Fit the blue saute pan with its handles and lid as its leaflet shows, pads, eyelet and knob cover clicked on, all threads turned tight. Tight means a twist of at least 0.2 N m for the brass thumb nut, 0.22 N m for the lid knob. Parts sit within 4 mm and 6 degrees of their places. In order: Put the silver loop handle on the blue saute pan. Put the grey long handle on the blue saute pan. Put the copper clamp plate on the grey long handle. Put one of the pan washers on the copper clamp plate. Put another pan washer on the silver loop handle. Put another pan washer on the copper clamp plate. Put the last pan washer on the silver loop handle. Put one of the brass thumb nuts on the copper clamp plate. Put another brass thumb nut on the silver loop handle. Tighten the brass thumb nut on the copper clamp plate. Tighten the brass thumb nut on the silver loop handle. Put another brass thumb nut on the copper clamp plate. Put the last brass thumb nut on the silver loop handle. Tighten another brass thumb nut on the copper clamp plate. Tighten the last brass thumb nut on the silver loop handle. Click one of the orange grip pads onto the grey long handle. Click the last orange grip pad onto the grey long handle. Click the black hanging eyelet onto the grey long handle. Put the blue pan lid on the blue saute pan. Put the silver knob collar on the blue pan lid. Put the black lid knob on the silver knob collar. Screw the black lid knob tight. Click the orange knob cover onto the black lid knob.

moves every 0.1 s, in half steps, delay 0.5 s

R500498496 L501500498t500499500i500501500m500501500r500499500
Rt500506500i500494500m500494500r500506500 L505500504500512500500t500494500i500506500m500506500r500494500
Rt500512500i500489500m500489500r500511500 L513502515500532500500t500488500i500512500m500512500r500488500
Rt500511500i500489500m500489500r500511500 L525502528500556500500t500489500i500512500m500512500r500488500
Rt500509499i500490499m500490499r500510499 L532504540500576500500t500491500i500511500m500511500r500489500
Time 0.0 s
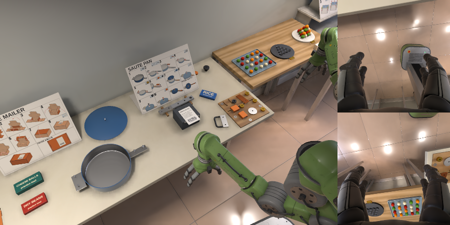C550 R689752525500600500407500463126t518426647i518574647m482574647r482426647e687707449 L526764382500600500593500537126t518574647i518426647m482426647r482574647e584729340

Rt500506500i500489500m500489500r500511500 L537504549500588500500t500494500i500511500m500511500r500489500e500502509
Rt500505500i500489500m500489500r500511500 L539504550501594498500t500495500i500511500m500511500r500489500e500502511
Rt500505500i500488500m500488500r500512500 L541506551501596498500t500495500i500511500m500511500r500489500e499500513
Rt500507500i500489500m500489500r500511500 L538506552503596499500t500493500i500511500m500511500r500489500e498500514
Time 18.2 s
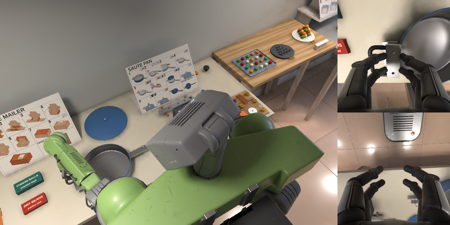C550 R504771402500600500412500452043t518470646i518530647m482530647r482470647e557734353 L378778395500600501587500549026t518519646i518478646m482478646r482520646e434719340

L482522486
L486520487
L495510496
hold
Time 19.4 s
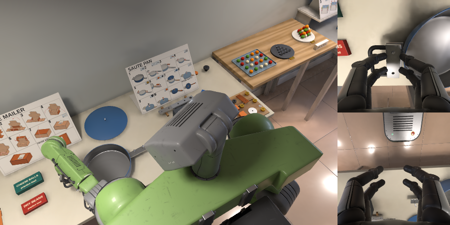C550 R504771402500600500412500452043t518470646i518530647m482530647r482470647e557734353 L375782393500600501587500549026t518519646i518478646m482478646r482520646e432721340

L499518493
L500516496497498501500
L501518498
L503520499
hold
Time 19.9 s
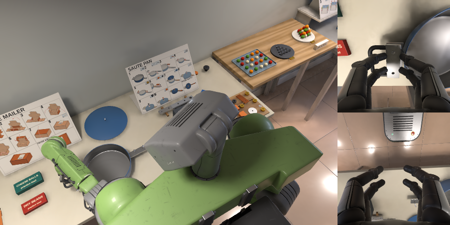C550 R503771402500600500412500452043t518470646i518530647m482530647r482470647e557734353 L375783392500600500587500549026t518519646i518478646m482478646r482520646e432721340

L503512497
hold
hold
L503506499t500473486m500538481r500464481
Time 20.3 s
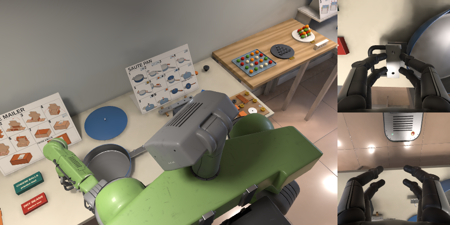C550 R503771402500600500412500452043t518470646i518530647m482530647r482470647e557734353 L375787391500600497586502551026t518519646i518478646m482478646r482520646e431722341

L502500501
L500500500
L499500497
L501500494
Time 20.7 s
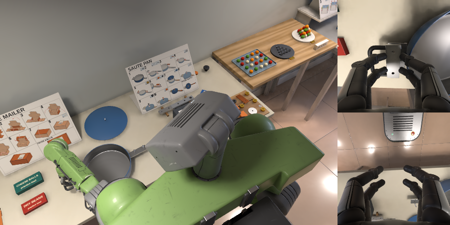C550 R504771402500600500412500452043t518470646i518530647m482530647r482470647e557734353 L374787392499600498586502551025t518519646i518478646m482478646r482520646e431722341

L503500493
L505500493
L507500494
L507500499
